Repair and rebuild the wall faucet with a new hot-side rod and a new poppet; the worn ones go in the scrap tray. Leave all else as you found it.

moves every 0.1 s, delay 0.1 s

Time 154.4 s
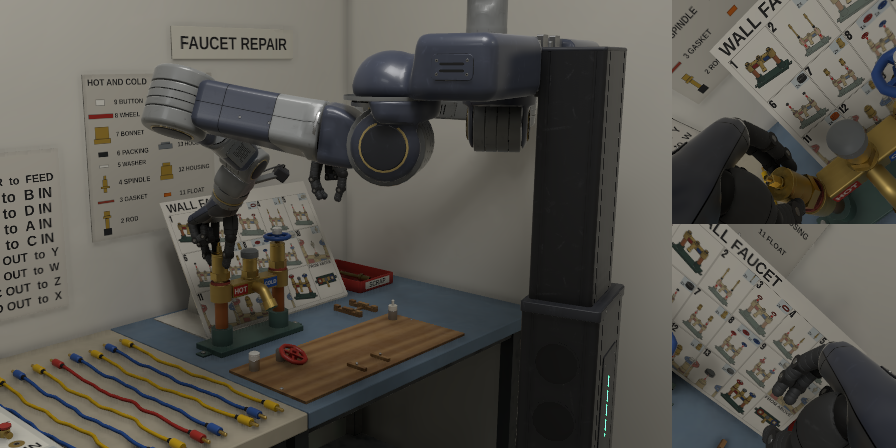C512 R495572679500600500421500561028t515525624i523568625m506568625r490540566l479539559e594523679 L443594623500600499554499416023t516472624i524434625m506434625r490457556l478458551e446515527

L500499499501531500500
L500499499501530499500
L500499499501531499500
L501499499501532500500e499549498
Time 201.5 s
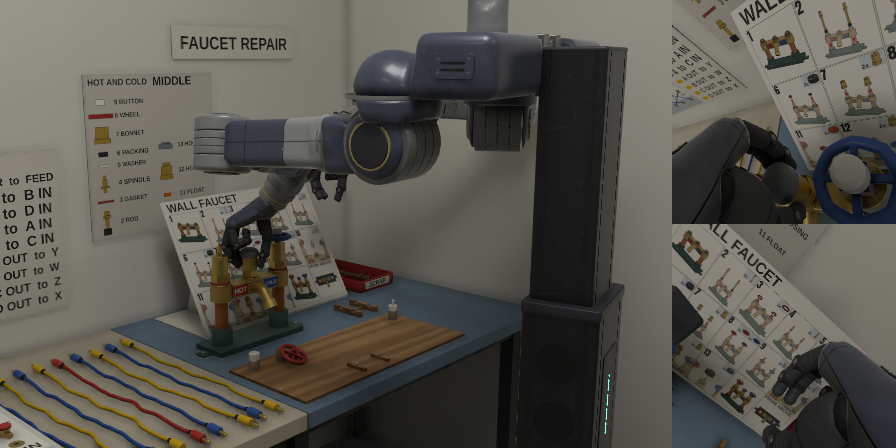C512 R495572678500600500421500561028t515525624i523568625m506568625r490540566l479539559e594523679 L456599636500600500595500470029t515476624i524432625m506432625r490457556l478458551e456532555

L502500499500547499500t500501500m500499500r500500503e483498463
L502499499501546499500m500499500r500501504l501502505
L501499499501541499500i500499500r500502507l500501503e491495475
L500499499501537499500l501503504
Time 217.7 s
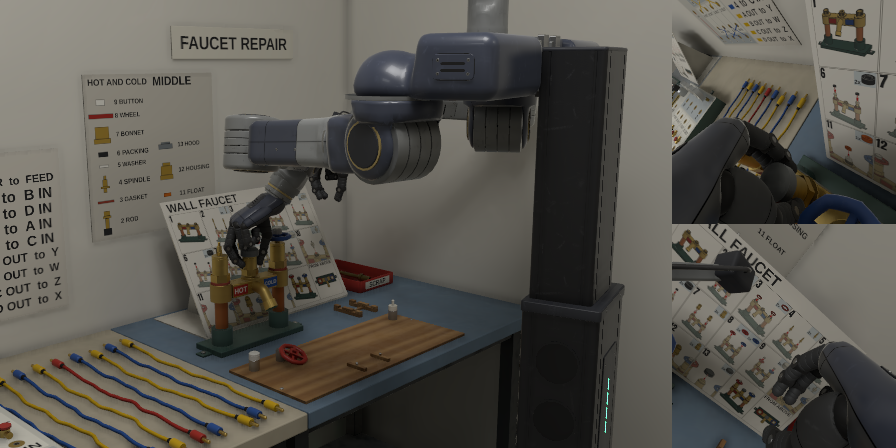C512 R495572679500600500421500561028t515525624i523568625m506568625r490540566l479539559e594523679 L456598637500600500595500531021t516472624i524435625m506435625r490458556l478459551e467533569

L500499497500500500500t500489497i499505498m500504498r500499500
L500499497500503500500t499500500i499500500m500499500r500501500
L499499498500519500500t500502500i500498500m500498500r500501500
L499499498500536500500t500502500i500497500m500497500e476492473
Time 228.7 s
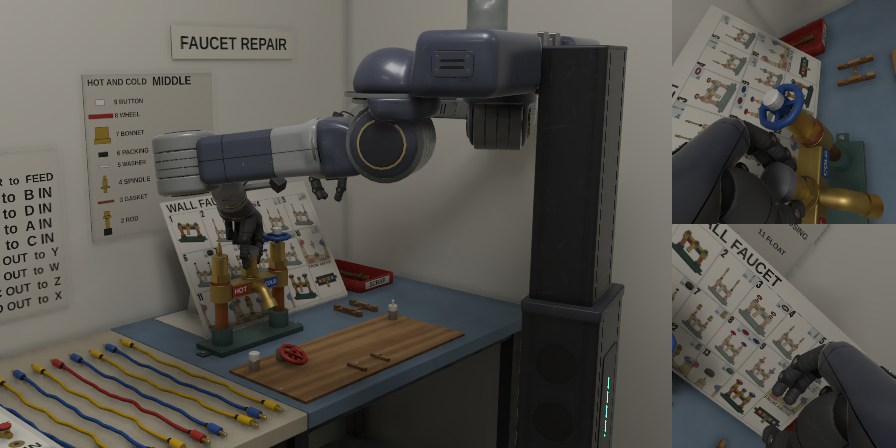C512 R495572679500600500421500561028t515525624i523568625m506568625r490540566l479539559e594523679 L456598637500600500482500402025t515473625i524434626m506433625r490460566l479461560e447537534

Lt501491498i499503499m500504499r500499498l500499498
Lt501487496i499506498m500507497r500500497l500500497
L501498499t501490497m500506497r500500497
L501498499500496500500t501489497i499507499m500507498r500500497l501500497e499493500
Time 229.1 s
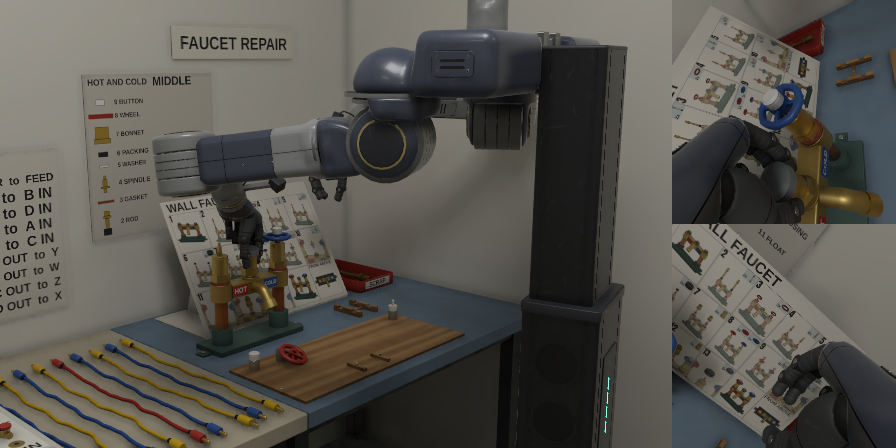C512 R495572679500600500421500561028t515525624i523568625m506568625r490540566l479539559e594523679 L456598637500600500481500402022t515471624i524434625m506434625r490460564l479461557e447537534

L501497499500485500500r500500497
L500497498500474500500t501487496r500500497l501499498
L501498498500468500500i499507498r500500497l500500498e500492501
L501498498500465500500l500500498e502510505
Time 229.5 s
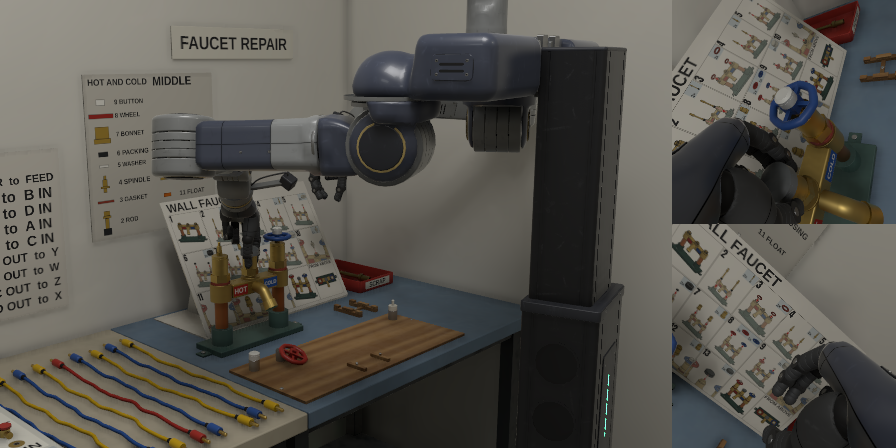C512 R495572679500600500421500561028t515525624i523568625m506568625r490540566l479539559e594524679 L456598637500600499514499401022t515472624i524434626m507434626r490460560l479460554e447531534

L500498499500463500500t502487497m499507497r500499497l500500498e504518509
L500498499500460500500
L500497499500455501500
L500497499500452501500r499499499l500499499
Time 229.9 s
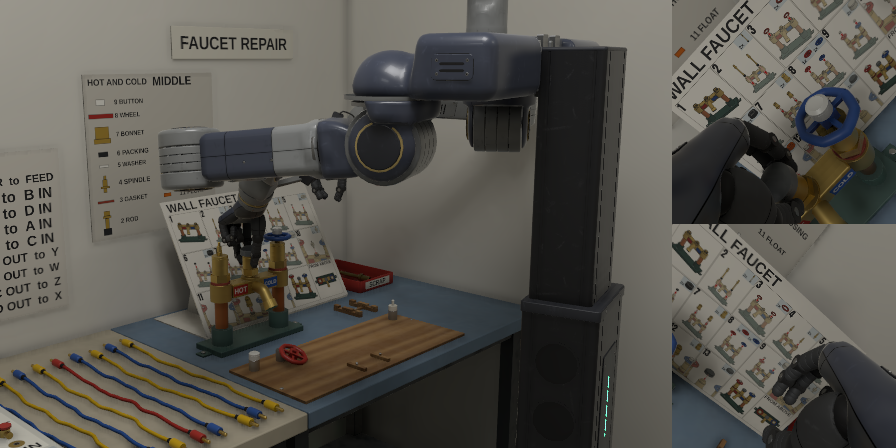C512 R495572679500600500421500561028t515525624i523568625m506568625r490540566l479539559e594523679 L456598637501600500560499420022t515472624i524435626m506434625r490459557l479460552e448536538

L500497499500452500500e519502540
L500497498500452500500
L500497498500451500500r500499499l500499499e527499543
L501498498500462500500
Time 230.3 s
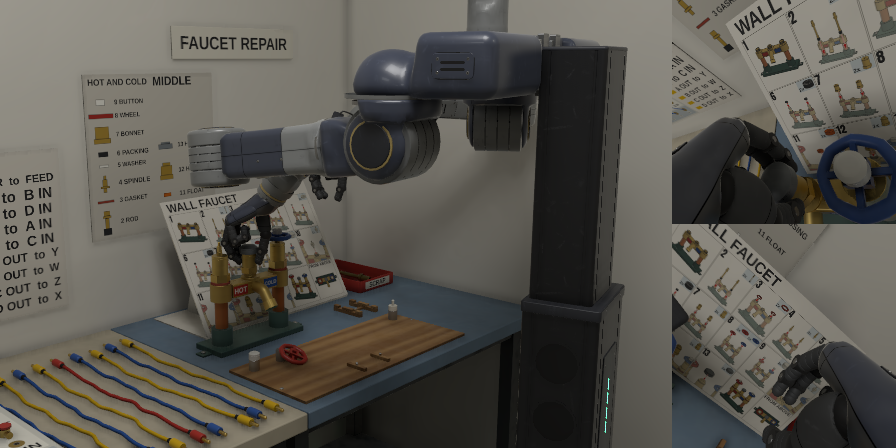C512 R495572679500600500421500561028t515525624i523568625m506568625r490540566l479539559e594523679 L456597637500600500598500480022t515472625i524435625m506435625r490458557l478459551e456537554

L501494499500482501500e512494517
L501494498
hold
L500498498
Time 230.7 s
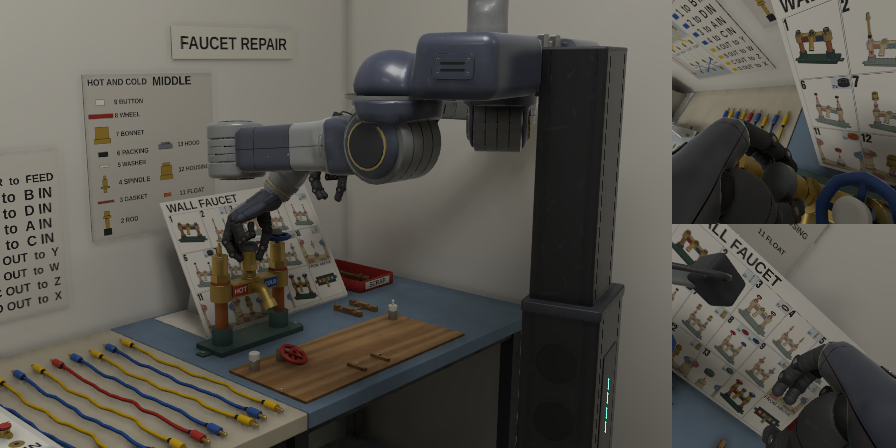C512 R495572679500600500421500561028t515525624i523568625m506568625r490540566l479539559e594523679 L456595637499600501600500506022t515472625i524435625m506435625r490458556l478458551e461535563

L500498499
hold
hold
hold
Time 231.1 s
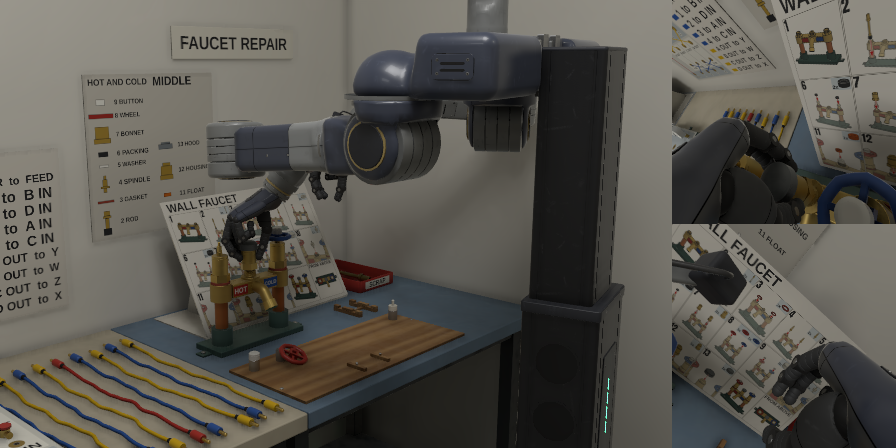C512 R495572679500600500421500561028t515525624i523568625m506568625r490540566l479539559e594523679 L456595637500600500600500506022t515472625i524435625m506435625r490458556l478458551e461535563

L501499498
Lt500486496r500499500
L501499499
hold
hold
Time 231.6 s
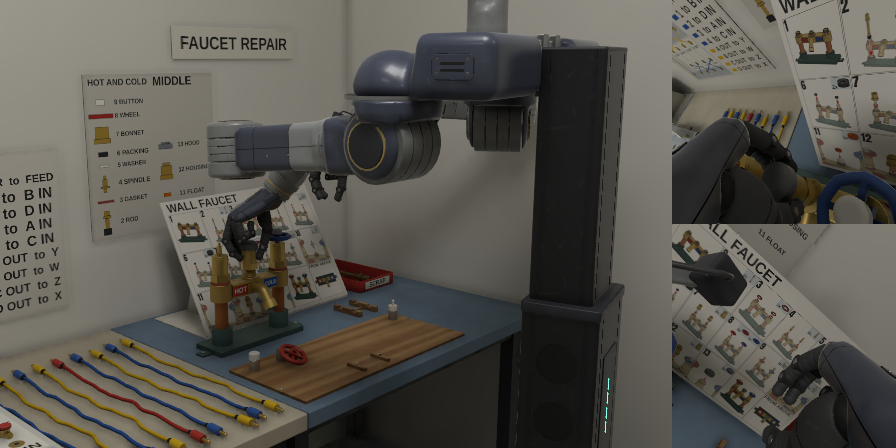C512 R495572679500600500421500561028t515525624i523568625m506568625r490540566l479539559e594523679 L456595637500600500600500506022t515472624i524435625m506435625r490457556l478458551e461535563

Rt500499500i500501500m500501500 L501488498
L502478496
L512479487500502500500
L523487477500505500500e491494489
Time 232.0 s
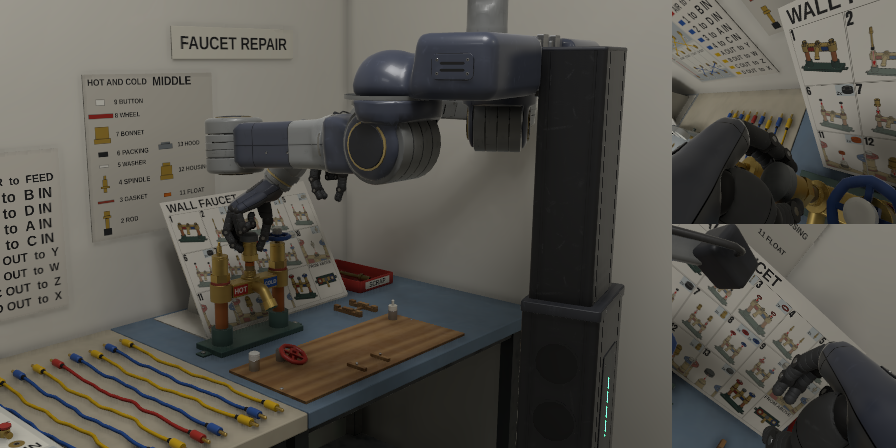C512 R495572679500600500421500561030t515524624i523569625m506569625r490540566l479539559e594523679 L457589636500600501600500505022t515472624i524435625m506435625r490457556l478458551e461533562

L528494468500507500500e487498482
R499500495500499500500 L528499462499508500500e486501479
R492502478500493500500 L517503457499509499500e483502472
R484504460500486500500 L503503455500509499500e481500464
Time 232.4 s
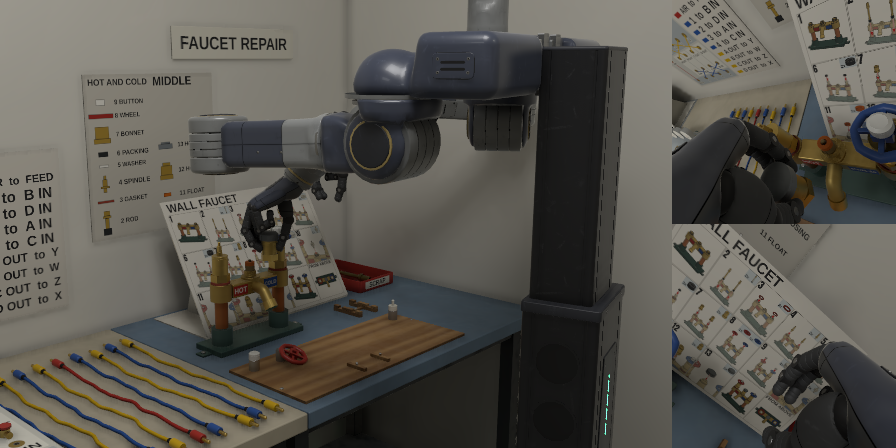C512 R494573675500600500418500558030t515524624i523569625m506569625r490540566l479539559e593524679 L469588620499600500600501492022t515472624i524435625m506435625r490457556l478458551e454532552

R480506451501483500500 L489504453500509499500e479499453
R479506450501483500500 L479505452499509500500e480498445
R480506450500483500500 L475506451499509500500e484499438
R481505452500483500500 L476505451499509500500e489497434
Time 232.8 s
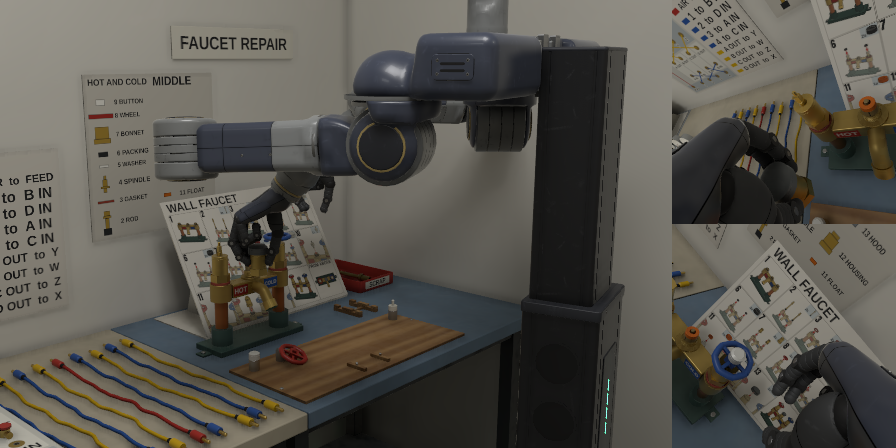C512 R486575657500600500408500538030t515524624i523569625m506569625r490540566l479539559e584525681 L463590602499600500598501480022t515472624i524435625m506435625r490457556l478458551e447532535

R480506455500483500500 L477505452500509500500e496494432
R478507460499483500500 L476505452500509500500e503493428
R472508470499483500500 L476505451500508500500e511493427
R466511480500483501500 L478505455500508500500e516492432
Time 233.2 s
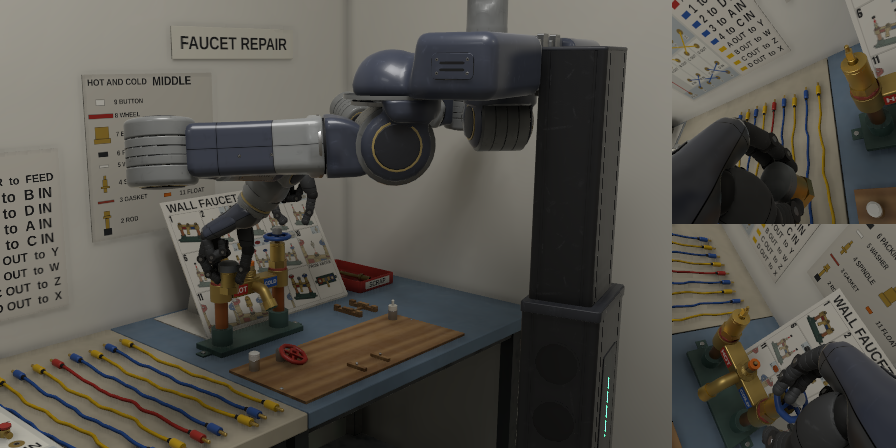C512 R475579637501600500400501510030t515524624i523569625m506569625r490540566l479539559e565527682 L451593579500600500594500466022t515472624i524435625m506435625r490457556l478458551e447529497

R459513492500483501500 L486502472i498508498
R458515502500483500500
R469521507500485501500 Lm501506499
R483524506500488501500
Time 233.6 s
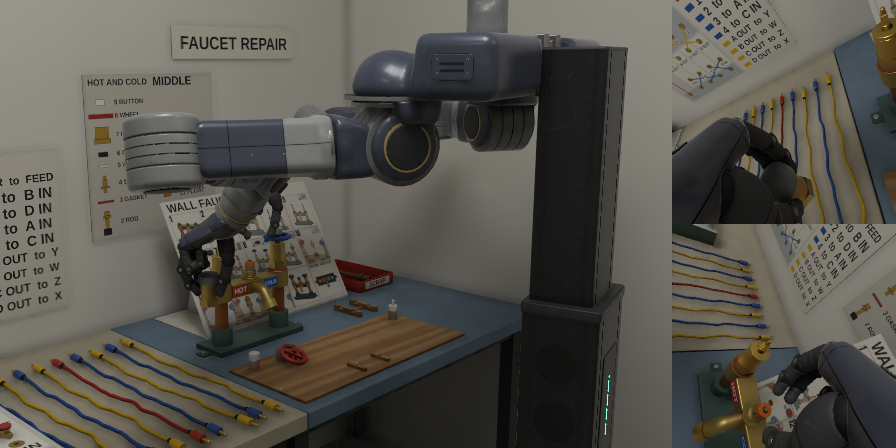C512 R458586636501600500401501485030t515524624i523569625m506569625r490540566l479539559e552533679 L447593571500600500592500462022t514472624i524435626m506435625r490457556l478458551e450527486

R494515503500493501500 L502499500500500500500
R500504500
hold
hold
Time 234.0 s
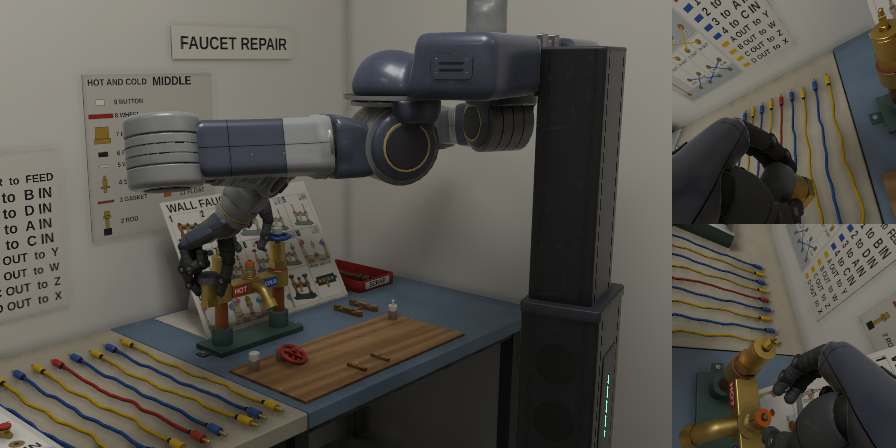C512 R456590637500600500402500479030t515524624i523569625m506569625r490540566l479539559e551536679 L447593572500600500592500462022t514472624i524435626m507434626r490457556l478458551e451527486

hold
hold
R501500501 L501500501
L500499501
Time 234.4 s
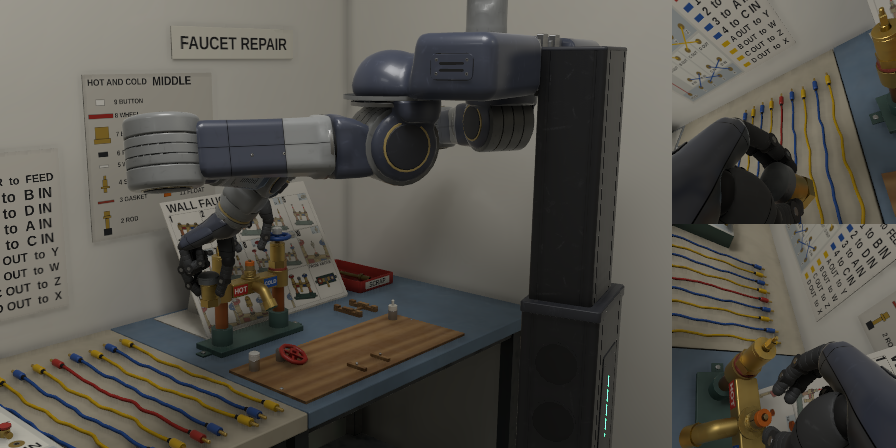C512 R456590637500600500402500479030t515524624i523569625m506569625r490540566l479539559e552536679 L447594572500600500592500462022t514472624i524435626m507434626r490457556l478458551e450527486

hold
L501499500
Lt502487497m500507497
hold
R501503500e499499500
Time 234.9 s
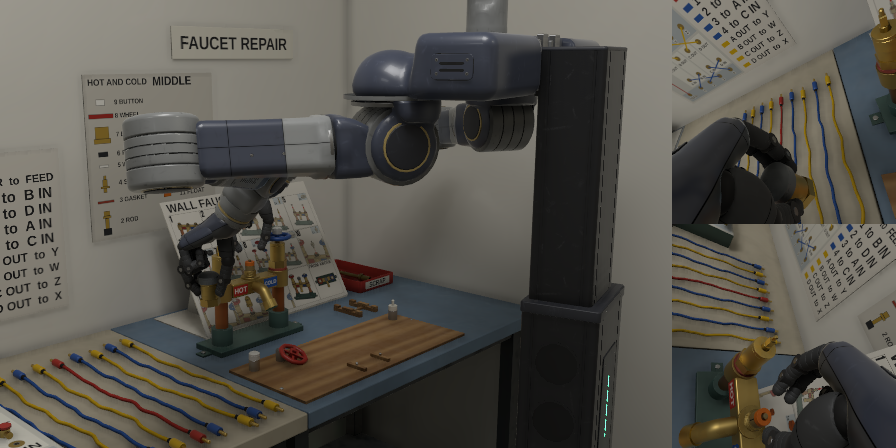C512 R456590637500600500402500479030t515524624i523569625m506569625r490540566l479539559e552536679 L447594572500600500592500462022t514472624i524435626m507434626r490457556l478458551e450527487

R501510500e498503499
R501514499e499506499
R501514499
R501511500
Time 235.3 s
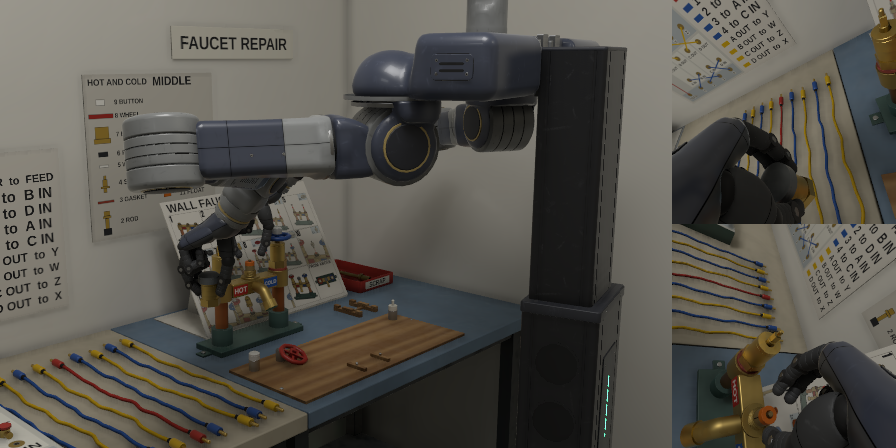C512 R456594637500600500402500479030t515524624i523569625m506569625r490540566l479539559e552537678 L447593572500600500592500462022t515472625i524435626m507435625r490457556l478458551e450528487

R501507500
R501504499
hold
R502500499
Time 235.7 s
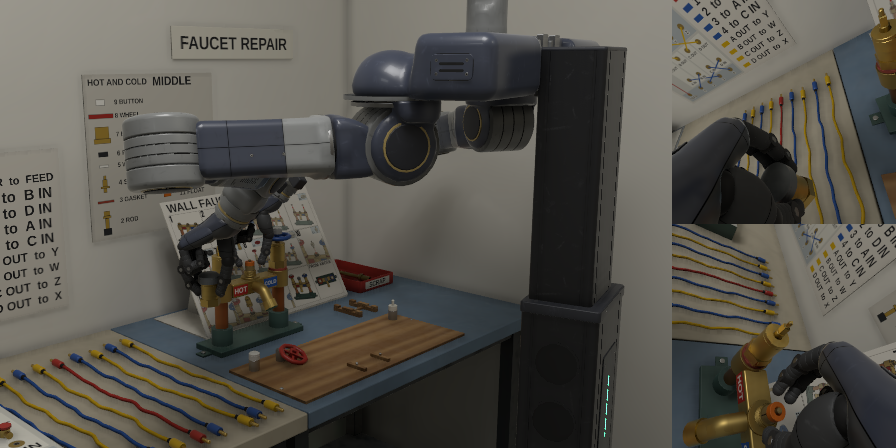C512 R456598637500600500402500479030t515524624i523569625m506569625r490540566l479539559e552539678 L447594572500600500592500462022t515472625i524435626m507435625r490457556l478458551e450528487

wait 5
R501499499
hold
hold
R501499499500499500500t500505500i500496500m500495500
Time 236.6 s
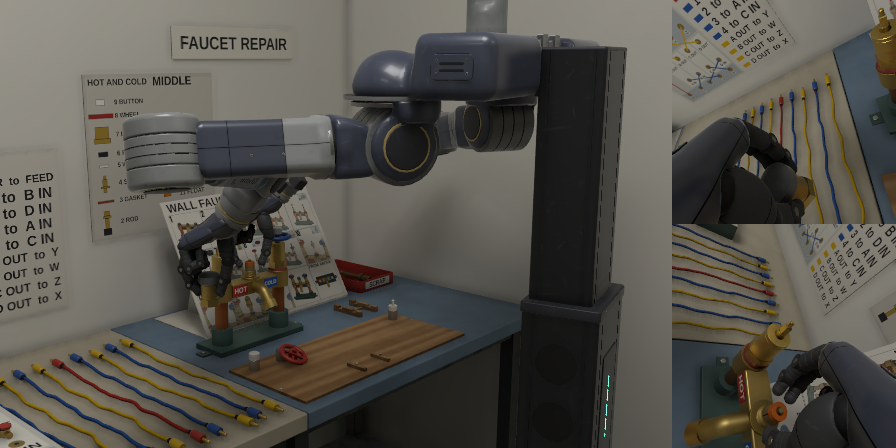C512 R456598637500600500402500479030t515524624i523569625m506569625r490540566l479539559e552540678 L447594572500600500592500462022t515472625i524435626m507435625r490457556l478458551e450528487

hold
R501499500500501500500t500505500m500495500
Rt500504500i500496500m500495500
Rt500504500m500495500
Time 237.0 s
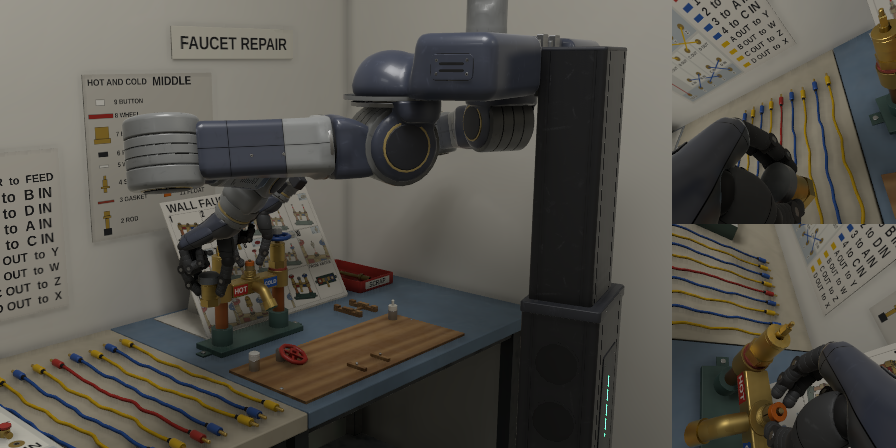C512 R456598637500600500402500479019t515530624i523565625m506563626r490540566l479539559e552539678 L447594572500600500592500462022t515472625i524435626m507435625r490457556l478458551e450528487

R501500499500499500500t500504500i500496500m500495500
Rt500504500i500496500m500494500
R501500499500501500500t500499500i500496500m500500499
R501500500500501500500i500496500
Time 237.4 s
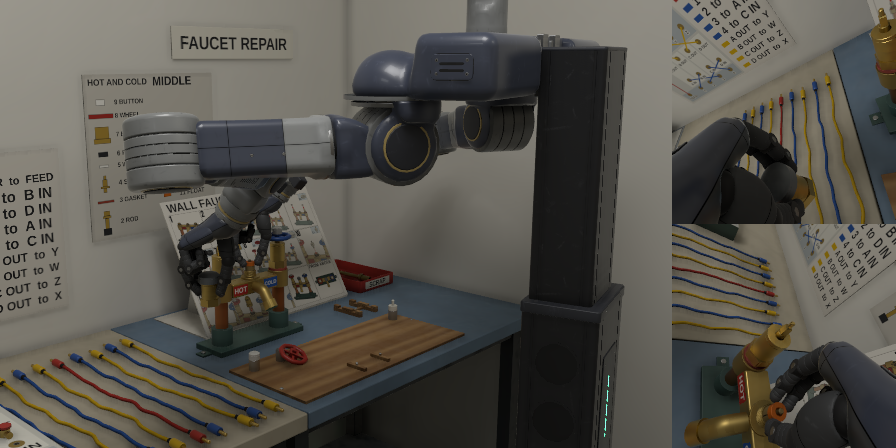C512 R456598637500600500402500479013t515531625i524560625m506559626r490540566l479539559e551540678 L447594572500600500592500462022t515472625i524435626m507435625r490457556l478458551e450528487

R502500500500499500500t500504499i500500499m500497499
Rt501510498i500499500m500494499r500500498l500500499
R501499500t501509498m500495499r500500497l500500497
R501496499t500507498i500498499
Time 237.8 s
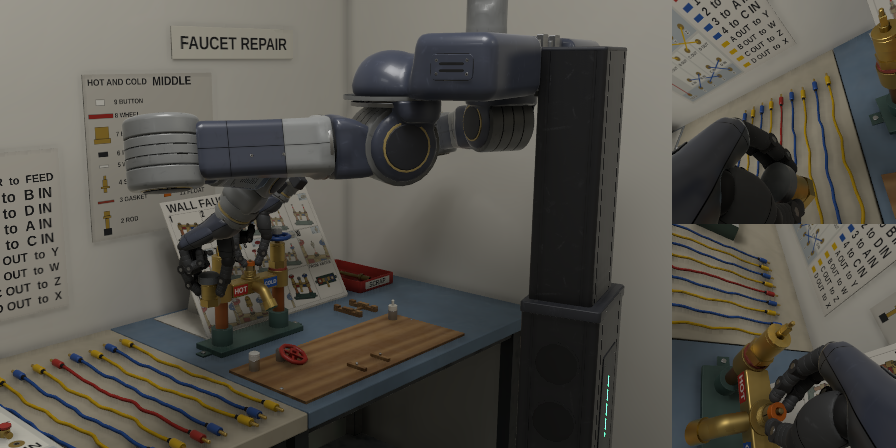C512 R456598637500600500402500478012t515532625i524560625m506559626r490540565l479540558e552540678 L447594572500600500592500462022t515472625i524435626m507435625r490457556l478458551e450528487

R501493499m500495498r500500497l500500498
Ri499498499r500500497l500501498
hold
hold
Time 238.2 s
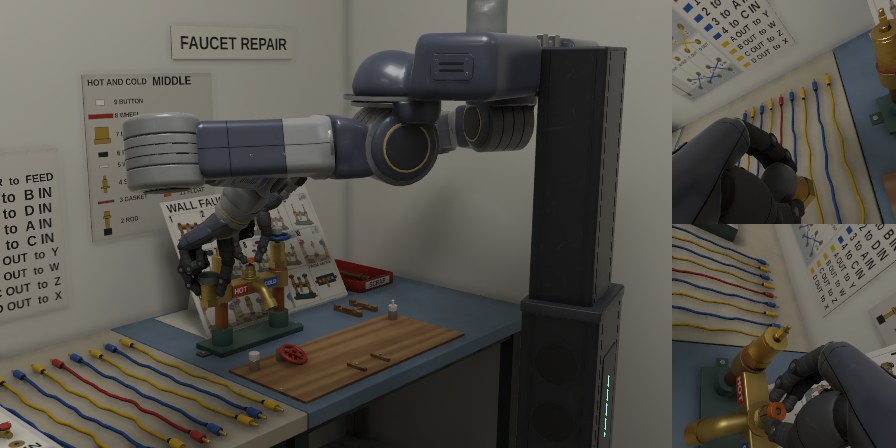C512 R456596637500600500402500478012t516532624i524560625m506559626r490540561l478540555e552539678 L447594572500600500592500462022t515472625i524435626m507435625r490457556l478458551e450528487

R503489499500501500500r500501499
R508481496500502500500
R523485489500504500500r500501499l501500499e513488505
R537494484500507500500r500501499
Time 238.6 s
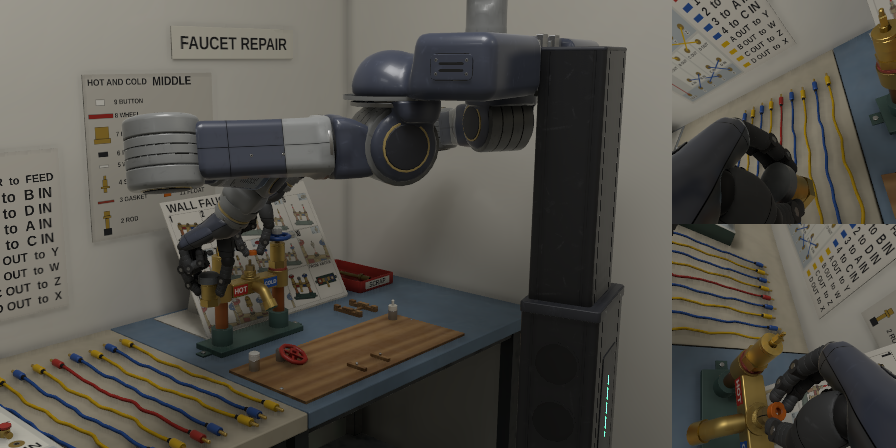C512 R461591635500600500402500482012t516532624i523560625m506559626r490541560l478541554e554536679 L447594572500600500592500462022t515472625i524435626m507435625r490457556l478458551e450528487

R544501487500509500500i500497499
R544505493500510500500t500508498m500494497r500501499l500500499
R542510504500510500500r500501498e535506502
R540514514500509500500e542506500
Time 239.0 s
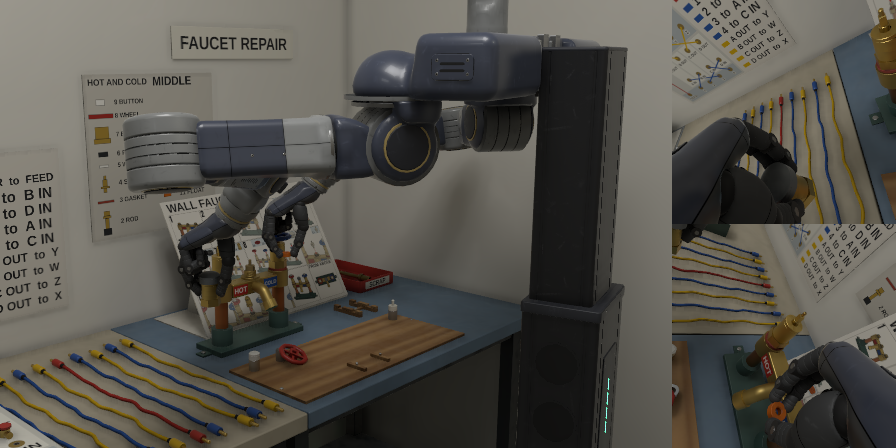C512 R477593631499600500400499494012t516532624i524560625m506559626r490542559l479541553e564537681 L447593572500600500592500462022t515472625i524435626m507435625r490457556l478458551e450528487

R540516521500509499500l500501499e548509497
R540517524500509499500e551509493
R540518525500509500500e552504489
R539518525500509500500
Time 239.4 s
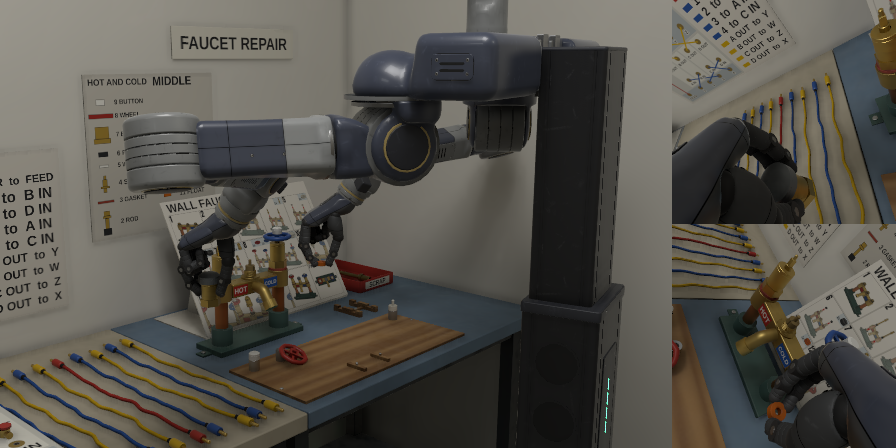C512 R496601643499600500401499510012t516532624i524560625m507558625r490543558l478542552e591540678 L447594572500600500592500462022t515472625i524435626m507435625r490457556l478458551e450528487

R539518525500509499500
R539518525500509499500
R538518525500509499500
R537518524500509500500
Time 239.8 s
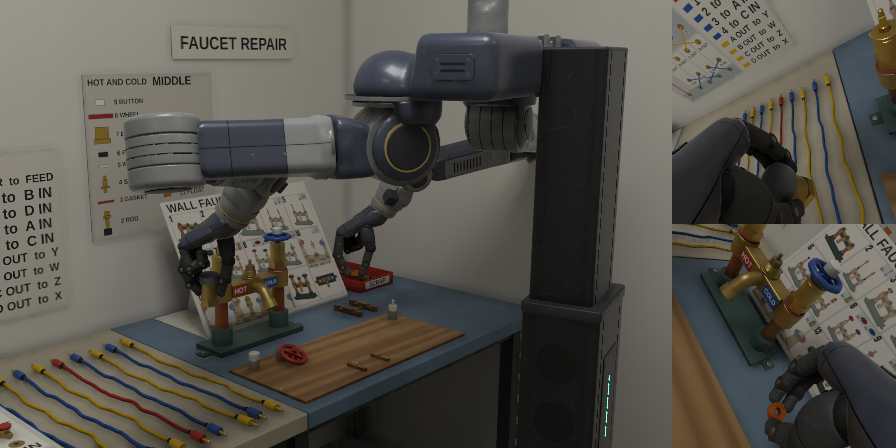C512 R511608653500600500402500522012t516532624i524560625m507558625r490543558l478542552e608541672 L447593572500600500592500462022t515472625i524435626m507435625r490457556l478458551e450528487

R535518522500509500500e533495476
R532518520500508500500e526496478
R528519518500507499500e521500481
R523518515500506499500e513498488
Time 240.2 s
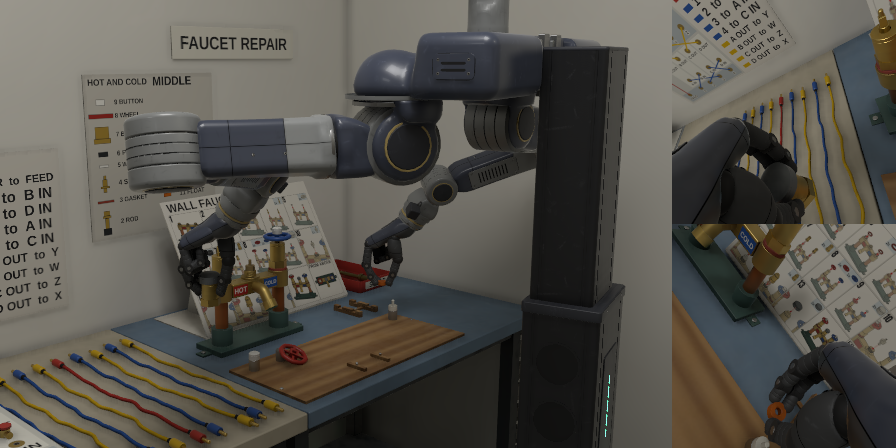C512 R526617663500600499406500535012t516532624i524560625m507558625r490543558l478542552e625540659 L447593572500600500592500462022t515472625i524435626m507435625r490457556l478458551e450528487

R514511509501504500500e507495495
hold
R501499499
hold
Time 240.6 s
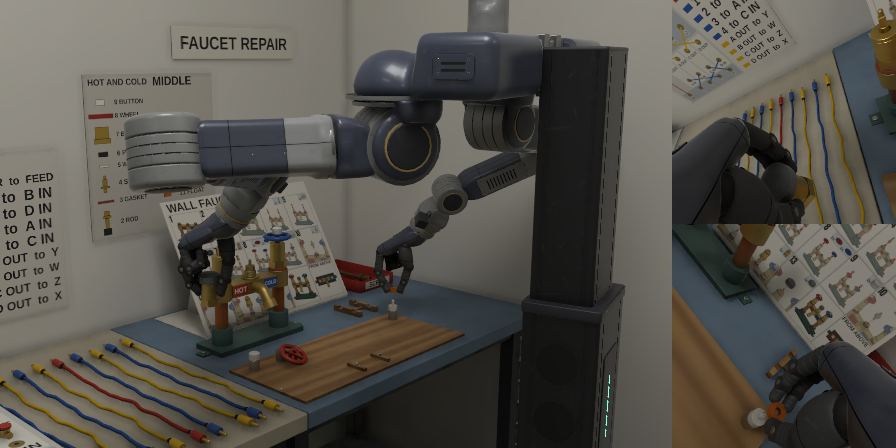C512 R530620666500600500408500539012t516532624i524560625m507558625r490543558l478542552e627539657 L447594572500600500592500462022t515472625i524435626m507435625r490457556l478458551e450528487

hold
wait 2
R500500499
hold
hold
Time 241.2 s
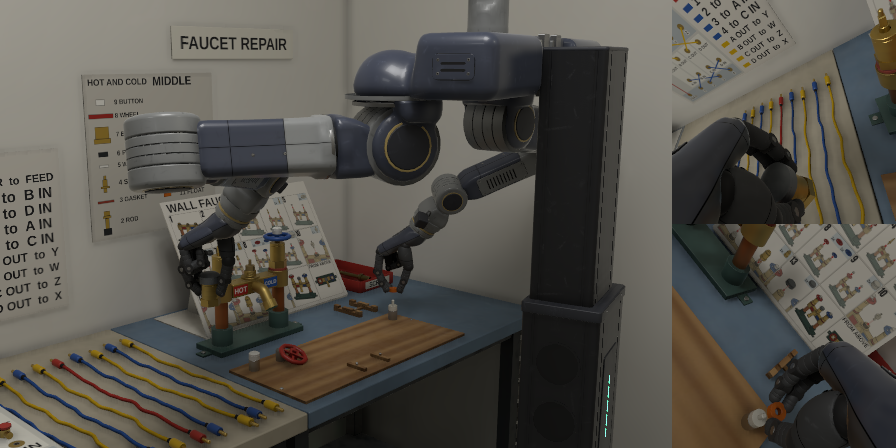C512 R530620666500600500408500539012t516532624i524560625m507558625r490543558l478542552e627539657 L447594572500600500592500462022t515472625i524435626m507435625r490457556l478458551e450528487

hold
R500504499
R500510498
R501510498
R501507499
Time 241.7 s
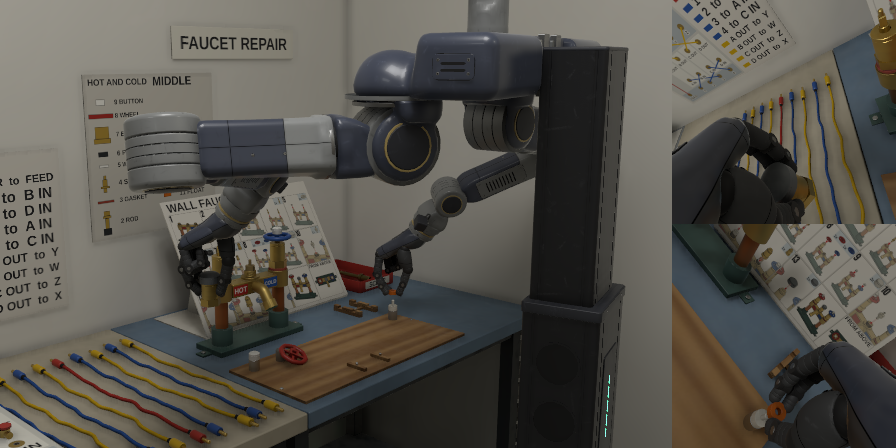C512 R529623665500600500408500539012t516532624i524560625m507558625r490543558l478542552e627542657 L447594572500600500592500462022t515472625i524435626m507435625r490457556l478458551e450528487

R501506500
R500507499
R500507499
R501507499 Li499507498m499506498
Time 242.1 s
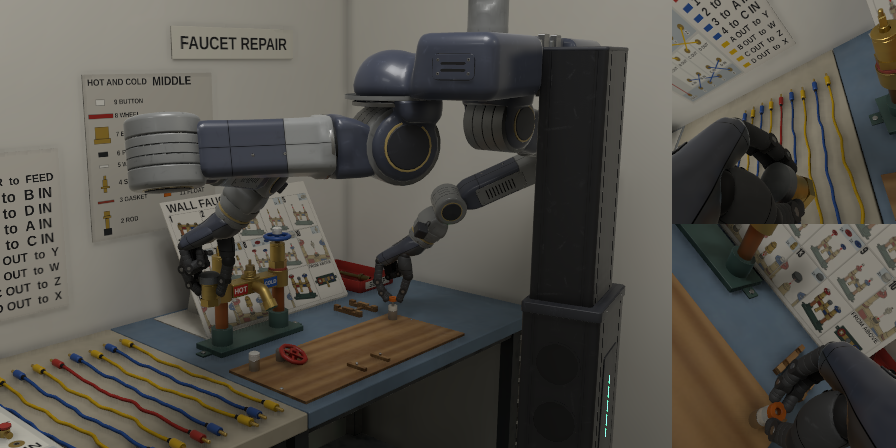C512 R529626665500600500408500539012t516532624i524560625m507558625r490543558l478542552e626544656 L447594572500600500592500462022t515472625i524435626m507435625r490457556l478458551e450528487

hold
R501501499
hold
hold
